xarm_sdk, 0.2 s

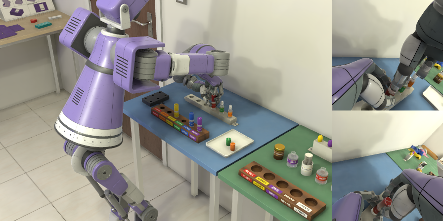R 500 -87 910, 0 0 -100, 34 -94 0, 17, tips 14 31 124, 24 63 125, 6 62 125, -10 43 56. L 503 -82 869, -33 -78 -53, -92 38 0, 14, tips 16 -31 124, 24 -60 125, 7 -60 125, -10 -43 56. Base. Camera -742 -1316 1868, 53 68 -51, 78 -63 -3
right.set_servo_cartesian([499.6, -87.3, 909.7, 179.9, 0.1, 19.6])
right.set_gripper_position(148)
right.move_thumb(14.4, 30.8, 124.0)
right.move_index(23.9, 63.1, 124.7)
right.move_middle(6.3, 61.9, 125.1)
right.move_ring(-9.8, 42.5, 56.0)
left.set_servo_cartesian([503.2, -82.1, 869.2, 179.7, -57.9, -112.3])
left.set_gripper_position(122)
left.move_thumb(15.7, -31.4, 124.3)
left.move_index(23.9, -60.3, 125.5)
left.move_middle(6.6, -60.0, 125.3)
left.move_ring(-9.9, -43.1, 56.0)
base.move(0.0, 0.0, 0.0)

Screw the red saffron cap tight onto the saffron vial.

right.set_servo_cartesian([499.6, -87.3, 909.7, 179.9, 0.1, 36.6])
right.set_gripper_position(166)
right.move_thumb(14.6, 30.6, 123.9)
right.move_index(23.9, 64.0, 124.7)
right.move_middle(6.2, 64.2, 125.1)
right.move_ring(-9.8, 41.8, 56.5)
left.set_servo_cartesian([502.8, -82.2, 869.3, 179.7, -57.9, -112.3])
left.set_gripper_position(0)
left.move_thumb(16.8, -41.4, 121.6)
left.move_index(22.4, -52.0, 122.7)
left.move_middle(5.6, -53.7, 122.9)
base.move(0.2, -0.1, 0.0)
